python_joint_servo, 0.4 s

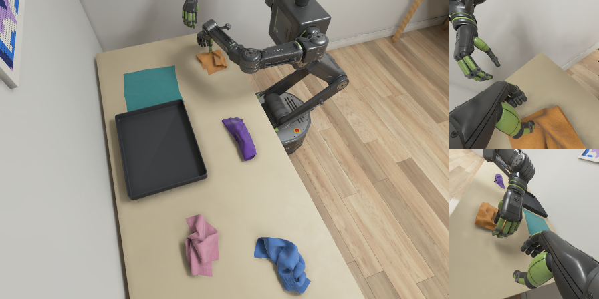R joints 103 74 -98 92 128 -61 -50, 483 -327 884, 7 16 -98, 50 85 17, 43, tips 15 17 124, 21 76 125, 4 76 125, -12 76 122, -28 78 109. L joints 88 1 -88 75 99 -55 -19, 445 -182 819, 0 -1 -100, -1 100 -1, 44, tips 15 -17 124, 21 -77 125, 4 -77 126, -13 -77 122, -28 -79 109. Torso joints 259. Base. Camera 789 1081 1835, -17 -49 -85, -95 33 0
right.servo_j([1.791, 1.297, -1.710, 1.600, 2.241, -1.069, -0.876])
right.gripper.move(0.043)
right.move_thumb(0.015, 0.017, 0.124)
right.move_index(0.021, 0.076, 0.125)
right.move_middle(0.004, 0.076, 0.125)
right.move_ring(-0.012, 0.076, 0.122)
right.move_little(-0.028, 0.078, 0.109)
left.servo_j([1.539, 0.011, -1.537, 1.302, 1.731, -0.965, -0.330])
left.gripper.move(0.044)
left.move_thumb(0.015, -0.017, 0.124)
left.move_index(0.021, -0.077, 0.125)
left.move_middle(0.004, -0.077, 0.126)
left.move_ring(-0.013, -0.077, 0.122)
left.move_little(-0.028, -0.079, 0.109)
torso.move(0.259)
base.move(0.000, 0.000, 0.000)

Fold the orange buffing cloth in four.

right.gripper.move(0.044)
left.servo_j([1.571, 0.060, -1.507, 1.352, 1.750, -1.003, -0.319])
left.gripper.move(0.050)
left.move_thumb(0.015, -0.014, 0.124)
left.move_index(0.021, -0.079, 0.125)
left.move_middle(0.004, -0.078, 0.126)
left.move_ring(-0.013, -0.080, 0.122)
left.move_little(-0.028, -0.082, 0.109)
